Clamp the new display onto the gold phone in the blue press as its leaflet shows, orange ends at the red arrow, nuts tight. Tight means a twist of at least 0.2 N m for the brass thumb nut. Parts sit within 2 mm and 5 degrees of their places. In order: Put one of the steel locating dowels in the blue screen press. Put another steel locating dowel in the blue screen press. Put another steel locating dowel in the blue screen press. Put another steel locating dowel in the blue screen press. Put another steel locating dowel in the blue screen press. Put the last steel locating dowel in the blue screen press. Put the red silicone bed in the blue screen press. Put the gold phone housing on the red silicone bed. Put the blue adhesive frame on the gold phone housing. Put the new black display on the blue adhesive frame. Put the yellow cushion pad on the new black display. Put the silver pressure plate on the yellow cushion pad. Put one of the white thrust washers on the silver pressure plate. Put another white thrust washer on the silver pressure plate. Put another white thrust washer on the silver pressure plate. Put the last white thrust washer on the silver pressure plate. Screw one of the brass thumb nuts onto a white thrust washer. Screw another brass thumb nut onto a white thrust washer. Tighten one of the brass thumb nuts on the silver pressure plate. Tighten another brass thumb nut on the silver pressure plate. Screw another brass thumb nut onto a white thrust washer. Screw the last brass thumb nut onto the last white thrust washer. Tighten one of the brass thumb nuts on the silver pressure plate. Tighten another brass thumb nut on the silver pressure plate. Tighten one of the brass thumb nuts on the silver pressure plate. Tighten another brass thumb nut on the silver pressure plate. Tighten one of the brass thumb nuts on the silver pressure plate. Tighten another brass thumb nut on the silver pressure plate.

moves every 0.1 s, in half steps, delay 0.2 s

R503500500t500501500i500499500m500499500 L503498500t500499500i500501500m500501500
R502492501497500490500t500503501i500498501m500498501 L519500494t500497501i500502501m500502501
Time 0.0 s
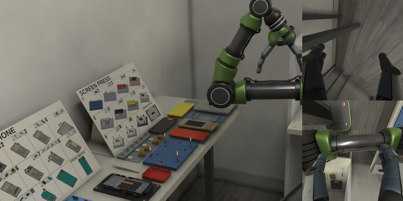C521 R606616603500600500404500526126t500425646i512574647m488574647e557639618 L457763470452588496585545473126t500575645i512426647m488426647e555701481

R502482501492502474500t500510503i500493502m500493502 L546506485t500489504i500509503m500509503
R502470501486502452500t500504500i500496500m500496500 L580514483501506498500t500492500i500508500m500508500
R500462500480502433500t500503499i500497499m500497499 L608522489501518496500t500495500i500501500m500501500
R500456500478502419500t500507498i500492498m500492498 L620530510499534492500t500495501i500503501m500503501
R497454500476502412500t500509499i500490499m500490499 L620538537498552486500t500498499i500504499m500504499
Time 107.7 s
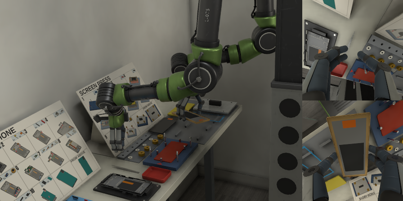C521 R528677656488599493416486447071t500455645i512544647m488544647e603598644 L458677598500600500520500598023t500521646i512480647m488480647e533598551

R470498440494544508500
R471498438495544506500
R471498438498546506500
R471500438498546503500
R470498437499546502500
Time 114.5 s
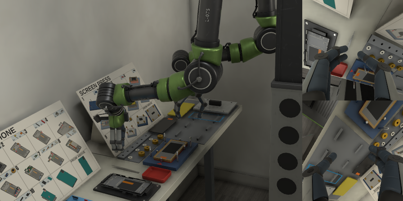C521 R528675656480598494406479472078t500452645i512547647m488547647e606598643 L459677598500600500520500598023t500521646i512480647m488480647e533598551

R545500584508454489500
R545500584510454490500
R545500584510454490500
R544504581510454490500
R543512580512454491500
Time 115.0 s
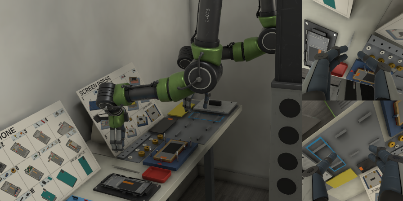C521 R538675674490599493420488441078t500452645i512547647m488547647e609598639 L458677598500600500520500598023t500521646i512480647m488480647e533598551

R541528576512456491500
R537548568510462493500
R530560553508470496500
R519560532507482498500
R509548514504490501500
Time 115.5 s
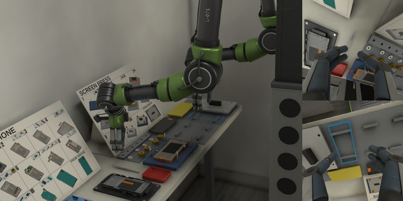C521 R548681692499600498445498416078t500452645i512547647m488547647e609597635 L458677598500600500520500598023t500521646i512480647m488480647e533598551

R502530507
R502516501502498501500
R502508501
hold
hold
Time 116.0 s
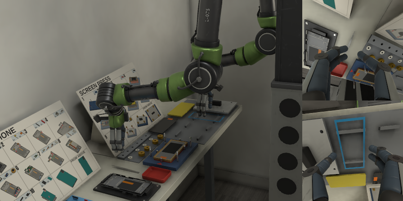C521 R550689695500600500451500413078t500452645i512547647m488547647e607598636 L458677598500600500520500598023t500521646i512480647m488480647e533598551

hold
R501514498
R500526497
R501532496
R501526498
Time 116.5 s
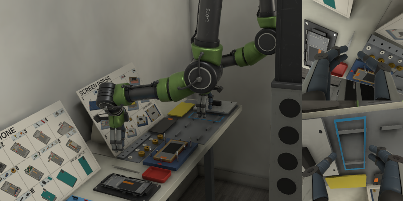C521 R550690695500600500451500413078t500452645i512547647m488547647e607598636 L458677598500600500520500598023t500521646i512480647m488480647e533598551

R501520498
R503512500
R501508498
hold
hold
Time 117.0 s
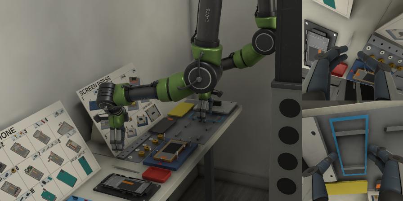C521 R550695695500600500451500413078t500452645i512547647m488547647e605598638 L458677598500600500520500598023t500521646i512480647m488480647e533598551

hold
Rt500505500i500496500m500496500
Rt500506500i500495500
Ri500495500m500495500
Rt500505500i500495500m500495500
Rt500502500i500499500m500499500
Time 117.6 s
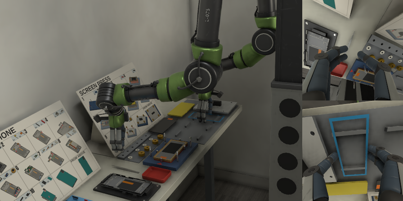C521 R550696695500600500451500413069t500456645i512543647m488543647e605598638 L458677598500600500520500598023t500521646i512480647m488480647e533598551

Rt500503500i500499500
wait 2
R502492501i500498500
R503482500
R499460494500496500500
R494440485501492498500
R480428463501480498500
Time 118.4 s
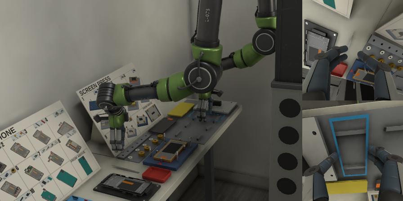C521 R550694695500600500451500413069t500457645i512543647m488544647e605598637 L458677598500600500520500598023t500521646i512480647m488480647e533598551

R470432440500468497500
R461450426498458499500
R458470419497454498500
R457486418497454498500
R455496416498454496500
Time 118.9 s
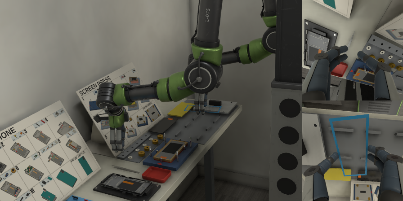C521 R543681683501600500472501404069t500457645i512543647m488544647e614597637 L459677598500600500520500598023t500521646i512480647m488480647e533598551

R454500418500454497500
R454500418500454497500
R455500416498454499500
R456500415497454498500
R456502415497452498500
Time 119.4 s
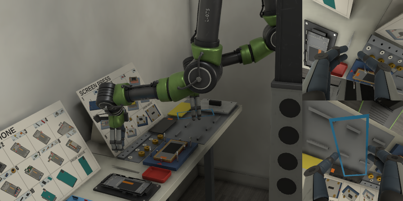C521 R533680666504600502506501400069t500457645i512543647m488544647e614597643 L458677598500600500520500598023t500521646i512480647m488480647e533598551

R455500416500452497500
R455500416500452497500
R457500418500454497500
R457500418500454497500
R460498417500454497500
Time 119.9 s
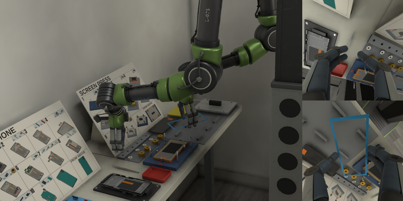C521 R523680648506600504541501409069t500457645i512543647m488544647e608598647 L458677598500600500520500598023t500521646i512480647m488480647e533598551

R458498416500454497500
R458498416500454497500
R458502416501454498500
R457504418500454500500
R458514419500456500500
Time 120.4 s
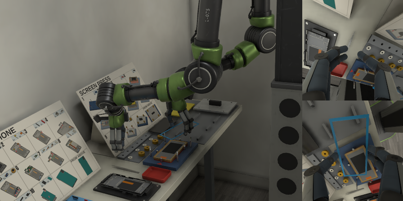C521 R514680630507600507569500428069t500457645i512543647m488544647e598599646 L458677598500600500520500598023t500521646i512480647m488480647e533598551

R462524424501458498500
R470534443501468498500
R480538463500478500500
R492530481
R499518492499494502500
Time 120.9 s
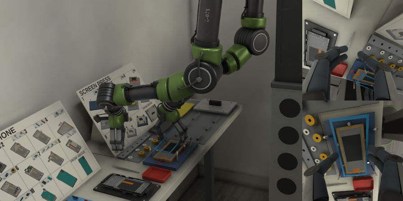C521 R506685617506599510586500448069t500457645i512543647m488544647e590599641 L458678598500600500520500598023t500521646i512480647m488480647e533598551

hold
R503504500
hold
hold
hold
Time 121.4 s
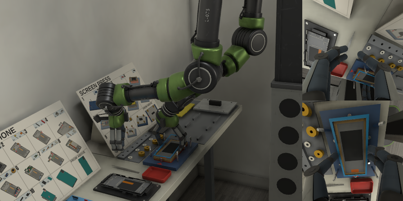C521 R505689615505599510588500452069t500457645i512543647m488544647e587598640 L458677598500600500520500598023t500521646i512480647m488480647e533598551

R503502500
R504506501
R504508501
R503508502
R502508501
R503506500499500502500
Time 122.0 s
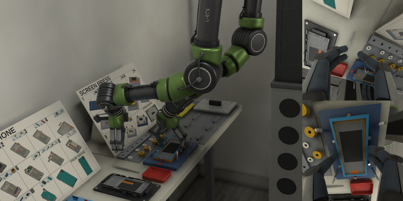C521 R505690615505599510588500452069t500457645i512543647m488544647e587598640 L458677598500600500520500598023t500521646i512480647m488480647e533598551

R501504498
R501502496496500502500
R500502497
R501502498
R501502498499500502500
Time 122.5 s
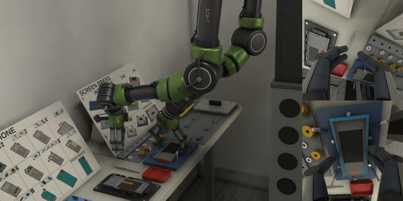C521 R505691615504600508588500452069t500457645i512543647m488544647e587598640 L458677598500600500520500598023t500521646i512480647m488480647e533598551

R501502498498500503500t500501500i500499500
R503502500m500499500
Rt500499500i500501500m500501500
Rt500498500i500502500m500502500
Rt500499500i500501500m500501500
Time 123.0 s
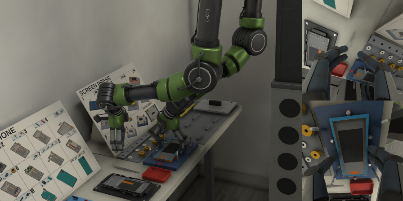C521 R505691614503600507588501452070t500456645i512543647m488544647e587598640 L458677598500600500520500598023t500521646i512480647m488480647e533598551

Rt500499500i500502500m500502500
Rt500497500i500503500m500502500
hold
Rt500497500
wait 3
R503498500t500499500i500502500m500502500
R503494500
R503488500t500499500
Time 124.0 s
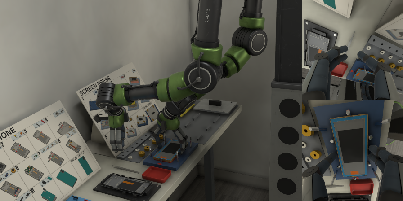C521 R505692614503600507588501452079t500451645i512547647m488547647e587598640 L458678598500600500520500598023t500521646i512480647m488480647e533598551

R502482504
R499478524
R497474550498500499500
R494480581497502500500
R495486604i500499500m500499500
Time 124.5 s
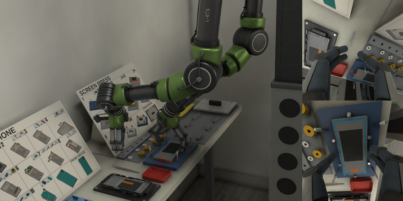C521 R505689615503600507588501452081t500450645i512549647m488548647e589599641 L458678598500600500520500598023t500521646i512480647m488480647e533598551

R492492621496500502500
R490496630496500502500t500501500m500500499
R488498633498500503500m500499500
R488500633498502503500t500502500i500499500
R490500633t500501500
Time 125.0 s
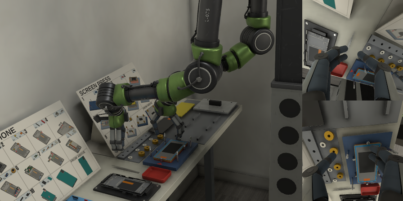C521 R503686637503600503587499451080t500450645i512548647m488548647e596599644 L458677598500600500520500598023t500521646i512480647m488480647e533598551

R492500631498500503500
R491502626498500503500
R491504616
R493508592
R496512565
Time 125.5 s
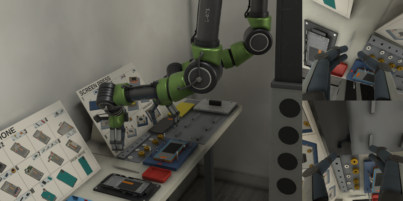C521 R501687668501600500587499451078t500452645i512548647m488547647e594599644 L458677598500600500520500598023t500521646i512480647m488480647e533598551

R498510539
R500508520499500502500
R503504510
hold
hold
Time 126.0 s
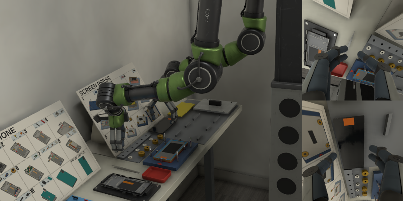C521 R500689679501600500587499451078t500452645i512548647m488547647e591599646 L458678598500600500520500598023t500521646i512480647m488480647e533598551

R500500500
hold
hold
hold
R503512500
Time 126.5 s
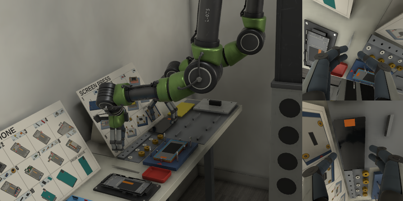C521 R500689680500600499587500451078t500452645i512548647m488547647e590599646 L458678598500600500520500598023t500521646i512480647m488480647e533598551

R502524501
R502528501
R500524500502500501500
R501518498
R501512498
R501506498
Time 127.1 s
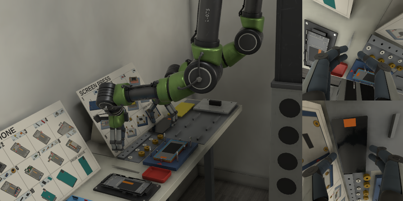C521 R500694680500600500587500451078t500452645i512548647m488547647e588599647 L458677598500600500520500598023t500521646i512480647m488480647e533598551

R503504500
hold
hold
hold
Rt500505500i500495500m500495500
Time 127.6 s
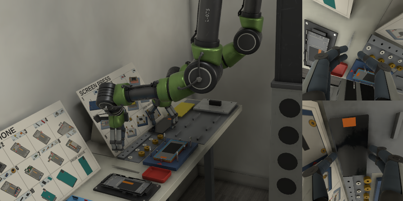C521 R500695680500600500587500451078t500452645i512548647m488547647e587598647 L458677598500600500520500598023t500521646i512480647m488480647e533598551

hold
Rt500505500i500495500m500495500
Rt500504500i500495500m500495500
Rt500503500i500498500m500498500
Rt500504500
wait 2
R501492498t500503500i500498500m500498500
R501482498500502500500
R502460494500508500500
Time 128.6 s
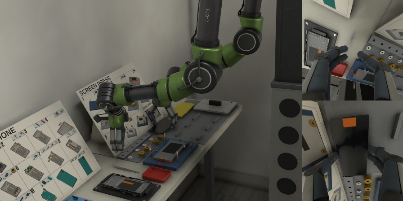C521 R500695680500600500587500451069t500457645i512543647m488543647e587599647 L458677598500600500520500598023t500521646i512480647m488480647e533598551

R504442485500518497500
R504434468498542493500
R505436454496564492500
R505450444496580492500
R506464439496586492500
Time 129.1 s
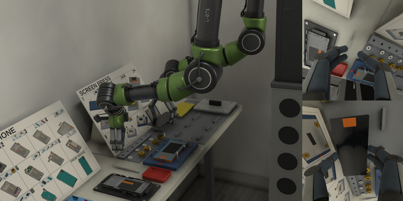C521 R500684676503600498575497434069t500457645i512543647m488543647e591599645 L459677598500600500520500598023t500521646i512480647m488480647e533598551

R506478439496586492500
R506488439493586492500
R506494439490586493500
R507498438489586494500
R507500438489586494500
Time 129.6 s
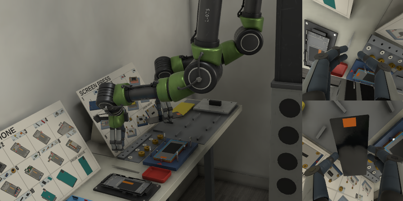C521 R501680663504600491521491403069t500457645i512543647m488543647e586598645 L458678598500600500520500598023t500521646i512480647m488480647e533598551

R510500437490586497500
R510500437490586497500
R510500437490586497500
R508500439490586500500
R510500437492586501500
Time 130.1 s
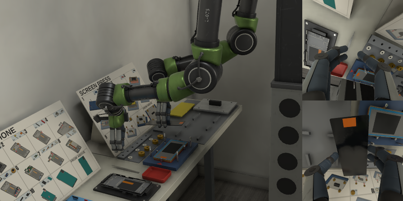C521 R502680649497599483458484411069t500457645i512543647m488543647e580598644 L458677598500600500520500598023t500521646i512480647m488480647e533598551

R510500437493586500500
R510498437493586500500
R510498437494586501500
R510498437496586499500
R510500437497586498500
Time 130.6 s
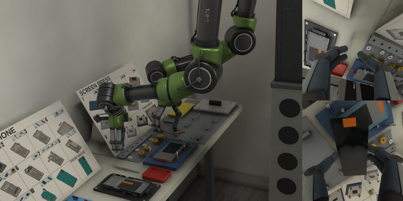C521 R503680635485598485413480454069t500457645i512543647m488543647e579598643 L458678598500600500520500598023t500521646i512480647m488480647e533598551

R510500437496586495500
R508500436494586491500
R507502438494584485500
R505510444490578477500
R502522451487568470500
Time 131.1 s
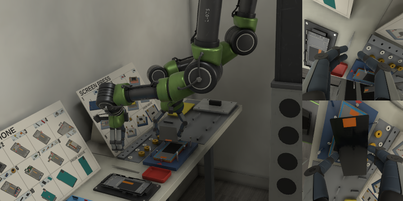C521 R505680622483598494403484516069t500457645i512543647m488543647e579597641 L458677598500600500520500598023t500521646i512480647m488480647e533598551

R500534467488546476500
R502538481491526486500
R503532492
R504520498498504499500
R503508500
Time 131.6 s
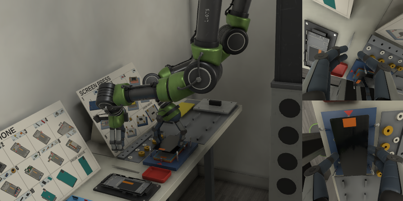C521 R505686615495599491412500547069t500457645i512543647m488543647e571596640 L458678598500600500520500598023t500521646i512480647m488480647e533598551

hold
R501500498
hold
hold
R502500501
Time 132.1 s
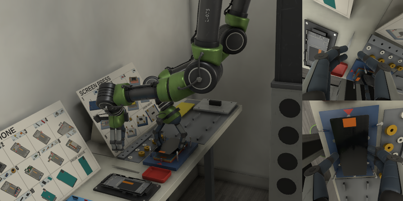C521 R505688615495599491412500548069t500457645i512543647m488543647e569595640 L458677598500600500520500598023t500521646i512480647m488480647e533598551

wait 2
R503500500498500499500
hold
R503504500
R503506500498500499500
R504508501
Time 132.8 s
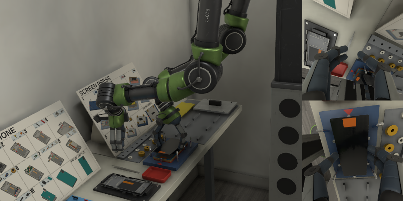C521 R505688615496599490412501548069t500457645i512543647m488543647e569595640 L458677598500600500520500598023t500521646i512480647m488480647e533598551

R504506501500500500500
R504504501503500500500
R503502502
R503502502504500498500
R503502502504500498500
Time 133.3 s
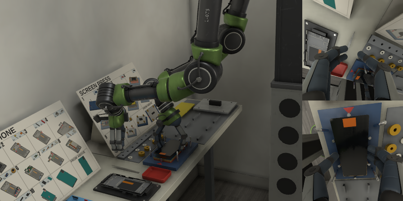C521 R505690615496600491412501548069t500457645i512543647m488543647e568595640 L458678598500600500520500598023t500521646i512480647m488480647e533598551

R503502500504500498500
R503502500t500502500
Rt500501500i500499500m500499500
Rt500499500i500501500m500501500
Rt500498500i500502500m500502500
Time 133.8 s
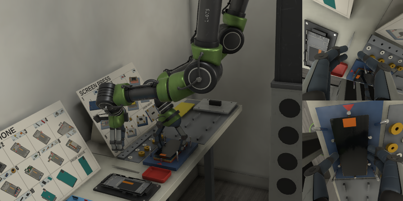C521 R506691615498600493412501548069t500457645i512543647m488543647e567594639 L458678598500600500520500598023t500521646i512480647m488480647e533598551

Ri500502500
Ri500501500
Rt500497500i500503500m500503500
Rt500496500
Rm500502500
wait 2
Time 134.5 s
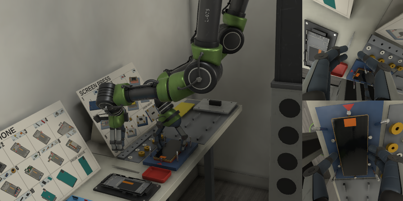C521 R506691615498600493412501548076t500453645i512547647m488547647e567594639 L458678598500600500520500598023t500521646i512480647m488480647e533598551

hold
R502498501t500498500i500502500m500502500
R502494501
R502488501t500499500
R503480502
R504460508501506498500
R506440519501516498500
R511432546501540498500
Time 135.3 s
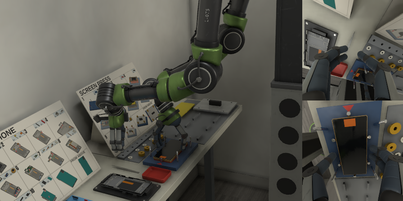C521 R506689615498600493412501548081t500450645i512549647m488549647e568595640 L458678598500600500520500598023t500521646i512480647m488480647e533598551

R515438574503562500500
R519456592503578500500
R520474600501586498500
R520490603501588498500
R520496603501590498500
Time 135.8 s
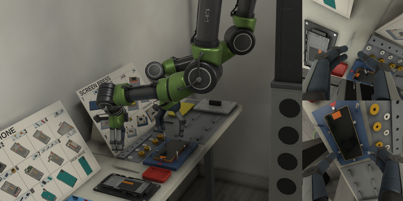C521 R508676628496600496436501577081t500450645i512549647m488549647e583598644 L458677598500600500520500598023t500521646i512480647m488480647e533598551

R520498603503588500500
R519498604503588500500
R519498604503588500500
R519500604501588498500
R519500602501588498500
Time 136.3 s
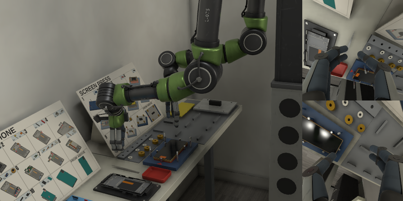C521 R511675648496600498490501600082t500450645i512549647m488549647e593599645 L458677598500600500520500598023t500521646i512480647m488480647e533598551

R516500602501588498500
R516500602501588498500
R516500602501588498500
R515500604501588498500
R515500604503590500500
